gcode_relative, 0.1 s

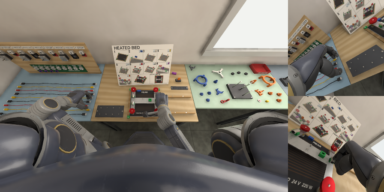R 378 -91 74, 39 0 -92, 92 0 39, 0, tips 21 44 80, 17 48 124, 6 43 75, -10 40 66, -23 39 59. L 321 341 151, 0 0 -100, -100 1 0, 44, tips 15 -17 124, 24 -76 126, 6 -76 125, -10 -40 66, -22 -39 60. Base. Head 0 63. Camera 90 1 685, 46 0 -89, 0 -100 0

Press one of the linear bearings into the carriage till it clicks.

T1 G91 G1 X2.3 Y5.9 Z9.8
T2 G91 G1 X1.0 Y-0.1 Z-0.3 A0.0 B0.0 C0.0 S43.4
